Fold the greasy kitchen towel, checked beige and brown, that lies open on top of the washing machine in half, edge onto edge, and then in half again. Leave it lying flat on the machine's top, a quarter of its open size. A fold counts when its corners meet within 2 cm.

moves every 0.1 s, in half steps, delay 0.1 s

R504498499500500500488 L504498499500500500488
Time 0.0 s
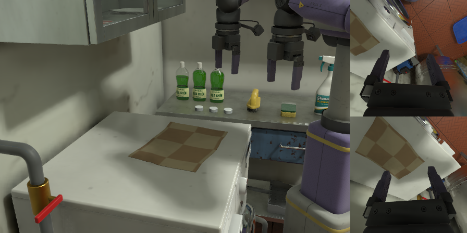C522 R535566497500600500547500412068e561508546 L561563448500600500547500411068e597518405

R498506502500490500500 L501508504498506502500
R487516510500474500478 L494520515497514509477
R482522513500464502500 L491528522496518511500
R480524513500462502490 L489530522496518511491
R482524513500464500500 L491530520496518511500
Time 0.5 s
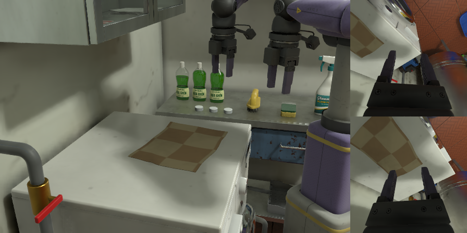C522 R531571500500600500566500425035e560507545 L558569452494600497536500407036e595519409

R482522513500464500493 L491530520496520513492
R482522513500462502500 L491530520498520512500
R482524513500462502496 L491528522498520512496
R482522513498462500500 L491528522498520512500
R482522513500462500500 L489528522498518512500
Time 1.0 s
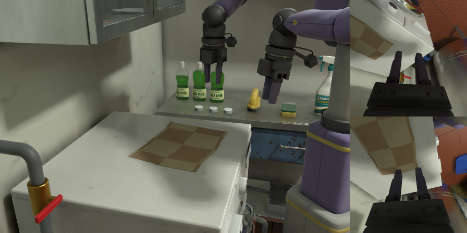C522 R525578504500600500588500453024e558508543 L555577458482598497517500402024e595521414

R482524513500462502500 L489528522500518512500
R482524513500462502500 L491528522500520512500
R482522513500464502500 L491528522500520512500
R482522513500464500500 L491528522500518512500
R482522513500462500500 L492530524500518512500
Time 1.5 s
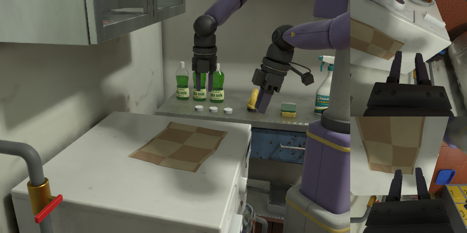C522 R519585508500600499599500487024e556510540 L551586465471596500499500400024e595523420

R482522513500462502500 L492530524502520512500
R482524513500462502500 L491528522502520512500
R482524513500462500500 L491528522502520512500
R482522513500462500500 L491526522502520512500
R482522513500462502500 L491526522502518512500
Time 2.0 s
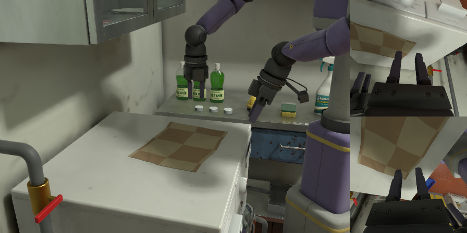C522 R513592512501600499597500523024e554513534 L548594471461592508480500402024e595524427

R482522513500462502500 L492528524504518512500
R484522515500462500500 L492528524504520512500
R489514510500472500500 L494520515504514510500
R498504502 L501506506
hold
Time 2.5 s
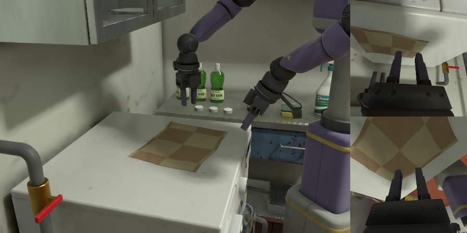C522 R508597515501600499588500548024e551515527 L545601476455588515468500405024e595525434

L504498499500500500500
R504496499 L504498497
hold
hold
hold
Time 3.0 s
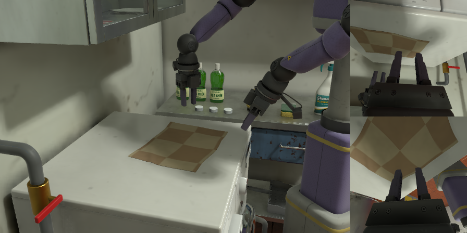C522 R508598515501600499588500548024e551515526 L545601476455588515468500405024e595525434

hold
R508494499 L506496499
L508496499
hold
L504498497
hold
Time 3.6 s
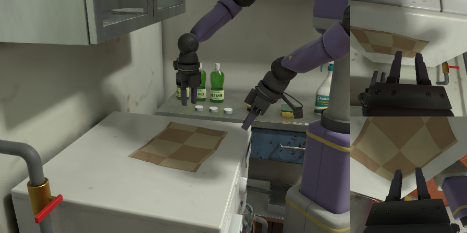C522 R509597515501600499588500548024e551515527 L546600476455588515468500405024e595525433

R504496497
hold
L504496499
Re499502504 Le491500495
hold
Re500506510 Le492508491
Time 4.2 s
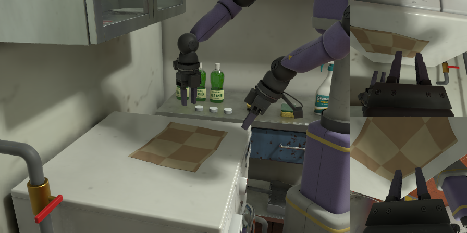C522 R509597515501600499588500548024e551515528 L546600476455588515468500405024e595525432

R504496499e500508512 Le494512489
Re500510514 Le494514489
Re500510512 Le494514489
R504496499e498510514 Le494516489
Re498510514 Le494518489
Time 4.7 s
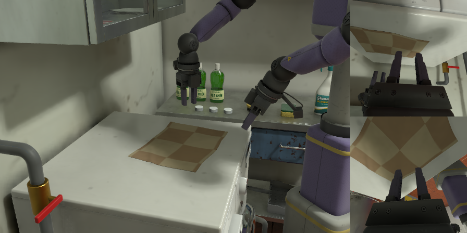C522 R509597515501600499588500548024e552517532 L546600476455588515468500405024e594529429

Re498512514 Le494520487
Re499514516 Le494522487
Re499516516 Le492524487
Re499516516 Le491524485
Re498516514 Le490524487
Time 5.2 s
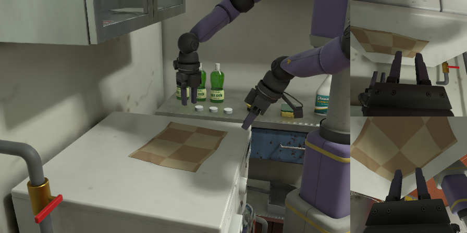C522 R509597515501600499588500548024e552521538 L546600476455588515468500405024e592536423

Re498516514 Le490526487
R504496497e498518514 Le490528487
Re498518514 Le488530488
Re496518515 Le488530490
Re498520512 Le488530490
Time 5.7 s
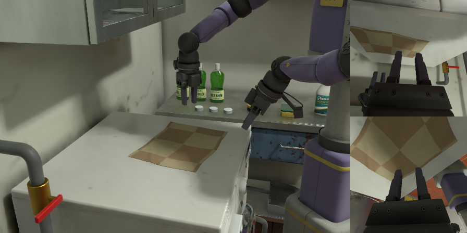C522 R509597515501600499588500548024e551524542 L546600476455588516468500405024e590542420

Re498520512 L502498500e489530492
Re498520511 Le487530492
Re498520511 Le487530494
Re498520511 Le487530494
Re497522509 Le487530494
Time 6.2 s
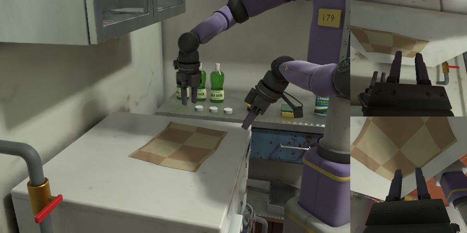C522 R509597515500600499588500548024e551530547 L546600476455588516468500405024e587553416

Re499522508 Le487530496
Re499522506 Le488528498
R502498500e499520506 Le486526498
Re499520506 Le486528498
Re499522506 Le486530500
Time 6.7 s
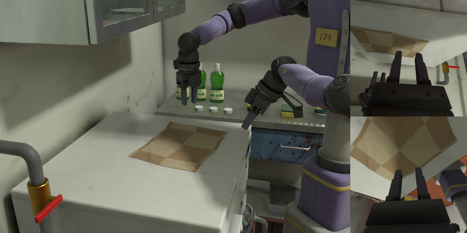C522 R509597515501600499588500548024e551534549 L546600476455588515468500405024e584561415

Re499524504 Le484528501
Re499524504 Le484528503
Re501524504 Le484528503
Re501526504 Le484526503
Re500526502 Le485526505
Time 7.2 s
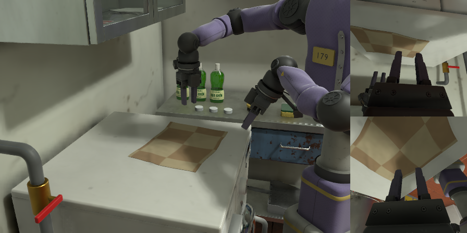C522 R509597515500600499588500548024e551539551 L546600476455588516468500405024e581567415

Re498526502 Le485526505
Re498528502 Le483526505
Re498530502 Le483528507
Re498532500 Le483526507
Re498532500 Le483524507
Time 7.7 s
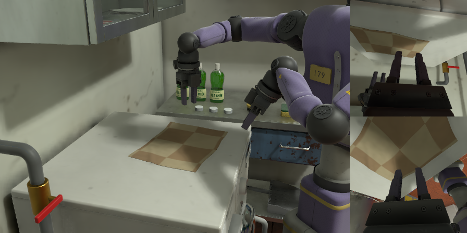C522 R509597515500600499588500548024e551545552 L546600476455588515468500405024e576575416

Re498532500 Le483524509
R504500499e498536498 L504500499e483526509
Re496538499 Le484526511
Re495538497 Le484524511
Re495534497 Le485518509
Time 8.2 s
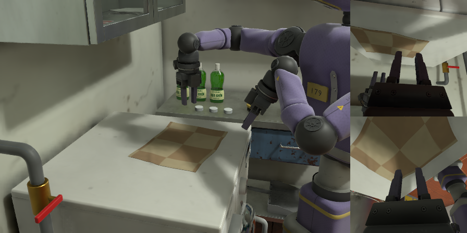C522 R509597515501600499588500548024e551554552 L546600476455588515468500405024e571583419

Re495532497 Le487516508
Re493530497 Le489514508
Re493530495 Le491514508
R504500499e493526495 Le493512505
Re493524497 Le493510505
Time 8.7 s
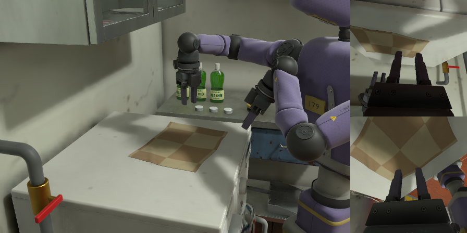C522 R509596515500600499588500548024e550560551 L546600476455588515468500405024e569586421

Re493524495 L504502499e492508503
Re493522495 Le494504501
R504502499
R504502499e495514497 Le496500499
Re495516497
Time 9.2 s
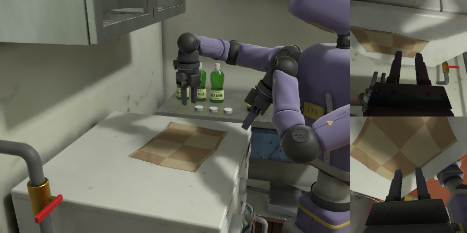C522 R509597515501600499588500548024e549564551 L546600476455588515468500405024e567588422

L502500498
hold
hold
hold
R486516502500486500500 L492512513501508504500e497492492
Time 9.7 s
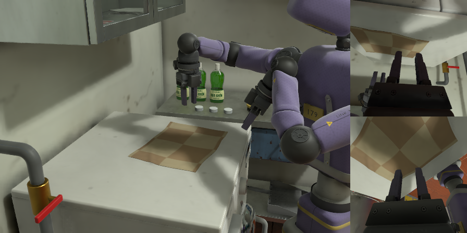C522 R509597515501600499588500548024e549565551 L546600476455588515468500405024e566588422

R470532505500472500500 L481526530503514508500e496486488
R464538504500466500500 L475532532504516510500e496486488
R462538504500466502500 L477532532504516510500e497490492
R464538504498468502500 L477530534506516509500
R464538504500468502500 L477530534506516509500
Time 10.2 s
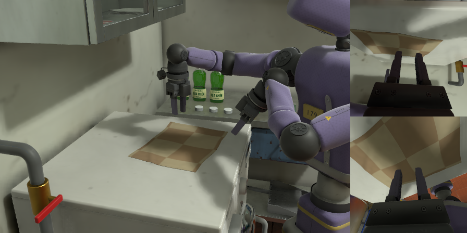C522 R500606516501600499573500569024e545572547 L540608483452584523456499410024e566585420

R464536504500468502500 L477530534506518509500
R464536504500468500500 L477530532506518509500
R462538504500466500500 L477530532508516509500
R464536504500468502500 L479528532508516509500
R480520501500482502500 L489518520
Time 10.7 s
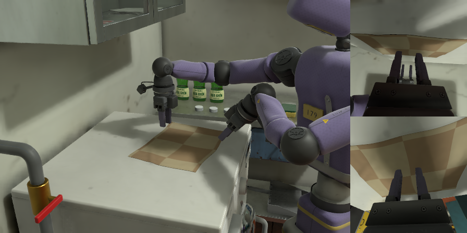C522 R488617517502600499546500589024e538580539 L532617494450578536442500419024e567590423

R496504501500494502500
hold
hold
hold
hold
R504500499 L502500500
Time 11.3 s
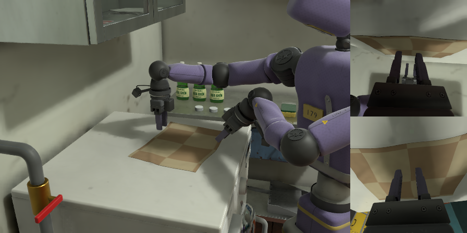C522 R487618518501600499544500590024e538580538 L531618495449578537441500419024e567590423

hold
R504500499 L502498500
L502498500
hold
hold
R493510505 L491510508498490498500
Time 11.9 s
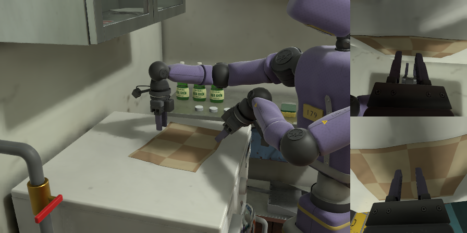C522 R487618518501600499544500590024e538580538 L531618495449578537441500419024e567590423

R482522511500500498500 L478520516495480495500
R482528511 L478526516497480494500
R489530506 L486528512499486496500
R498526500 L491526508
R504522499 L496522503
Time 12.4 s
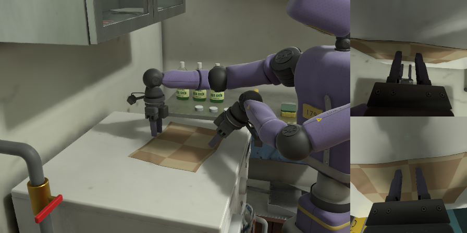C522 R482626520503600499544500590024e536582534 L526625498448581528452500412024e567592432

R504518499 L498518500
R504514499 L500514500
R504508499 L502508500
hold
L502508500498500498500
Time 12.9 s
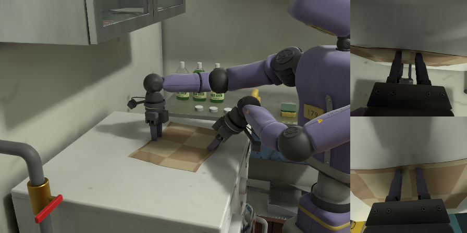C522 R482629520502600499544500590024e536583533 L525628499447580529452500412024e568593432

hold
hold
R504506499500500498490 L502506500500498498490
R504506499500500498490 L502506500500498498490
R504504499500500500490 L502506500498500498490
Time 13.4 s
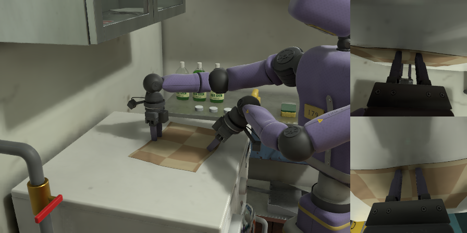C522 R482629520503600499544500590024e536583533 L525628499448580528453500412024e568593433

hold
hold
L501506496500500500500
R504504499500500500493 L502506498500500500493
R504504499500500500493 L502506498500500500493
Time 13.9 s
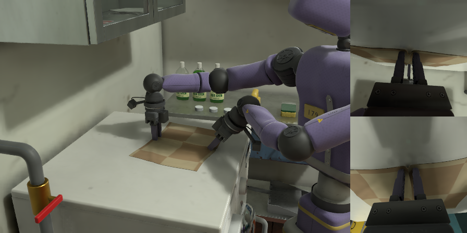C522 R482629520502600499544500590014e536584533 L525628499448580529452500412014e568593433

R504504499500500500493
L502506498498500498497
R504504499500500498504
hold
R504504499500500500495 L502506498500498500495
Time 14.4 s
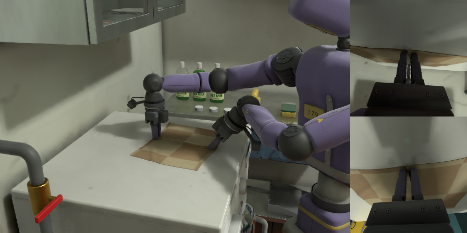C522 R482629520503600499544500590008e535584533 L525628499448581528452500412008e568593433

hold
hold
hold
hold
Re498490500
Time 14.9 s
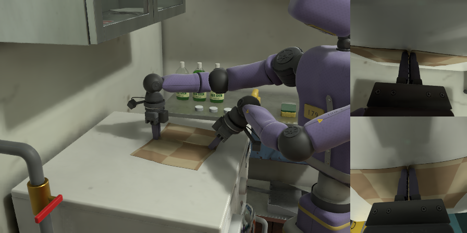C522 R482629520502600499544500590002e536584533 L525628499447580528453500412002e568593433

R504504499500500500490e497480505
Re497476507
Re495476505
Re494476503
Re494478499 Le498494500
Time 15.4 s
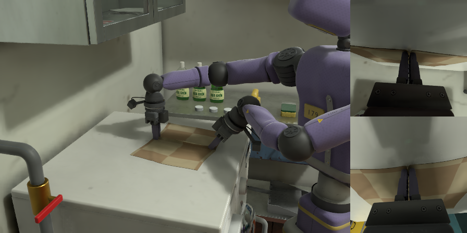C522 R482629520502600499544500590002e535577535 L525628499447580528453500412002e568593433

Re493478497
Re493478497
Re491480495
Re491482493
Re493482493
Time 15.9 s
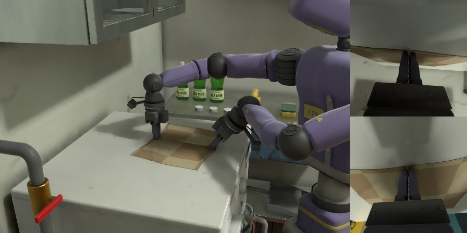C522 R482629520502600499544500590002e534572535 L525628499447580528453500412002e568592433

Re495478493
Re492480491
R504492497500504500500 L501494492496504499500
R503474495498508500500 L497478482494508499500
R507460493498514502500 L491462471492510499500
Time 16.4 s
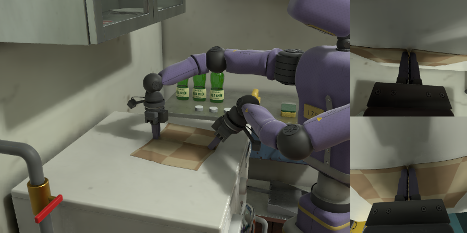C522 R481627519502600498546501589002e534566535 L524626497449581528450498413002e567591431

R509456490499522504500 L489458459488516500500
R510460486498528502500 L484462450484520503500
R510468484498530502500 L477468445482522503500
R509472482499532504500e501488504 L474474441480526503500
R511476480497534507500e503488506 L472476442481526505500
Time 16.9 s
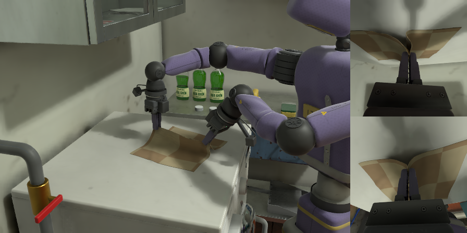C522 R483617516498600497567504574002e536562538 L518616484453585525434485426002e564582421

R513480478497536507500e502494502 L470480442481526507500
R513480478499536504500e500496498 L468482442479526509500
R515480477499536504500e499494496 L466482443479526509500
R516480475499534504500 L466480443482526511500
R518480473501534504500 L467478447484526513500
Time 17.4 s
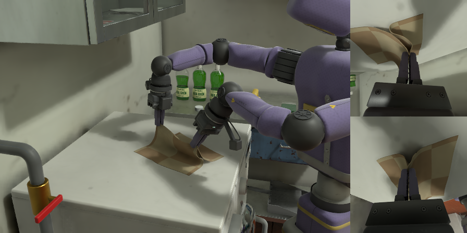C522 R485612510491600497588509547002e538560540 L508611468452585521420468449002e565576413

R517478471501536506500 L465478449484526513500
R517478469501536506500 L465480449484526513500
R519480468501536504500 L466480451484526515500
R519480467501534504500 L464480453485528517500
R518478465501534506500 L464480455487528518500
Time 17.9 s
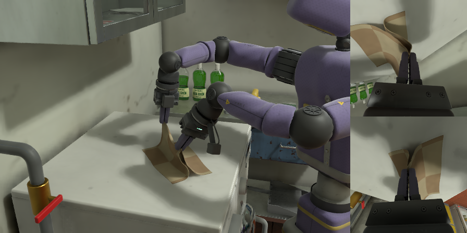C522 R489607501486599502598513516002e537558539 L497606455447582522416452476002e566572408

R518478463501536506500 L465478457489526518500
R520476460503536504500 L463476458489526520500
R519472458503534504500 L463472461489526520500
R519466456503536504500 L464466463491526520500
R519460456503534504500e483468458 L466458467493526519500
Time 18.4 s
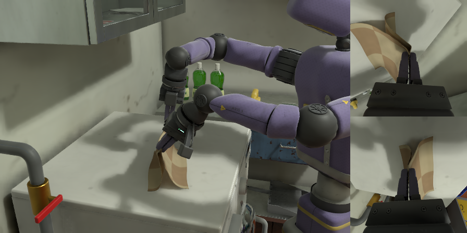C522 R493600491484598509598518487002e534555534 L487600445440575528421438500002e566570406

R518452461503530504500e487462458 L471454470495524519500
R514462473502520502500e490472465 L485464480496516515500
R506482489500510500500 L497482492
hold
hold
